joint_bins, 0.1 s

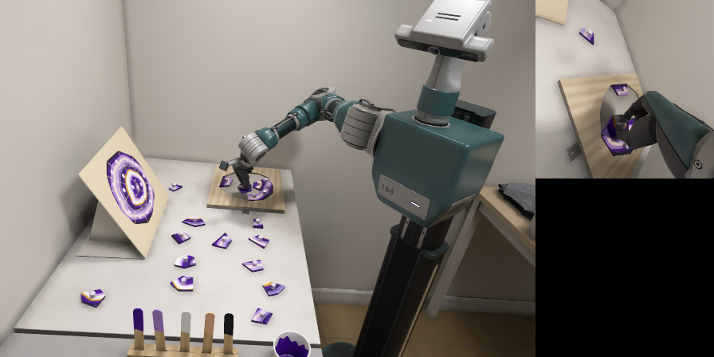R joints 101 121 -125 124 36 -96 98, 153 -547 878, -30 2 -95, -5 -100 0, 1, tips 15 35 124, 16 58 125, 7 45 62, -10 42 56, -22 42 51. Torso joints 716. Base. Camera 805 391 1512, -55 -69 -47, -81 58 10

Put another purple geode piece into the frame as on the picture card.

122 128 132 119 139 127 140 0 128 128 128 128 128 128 128 128 128 128 128 128 128 128 128 128 128 128 128
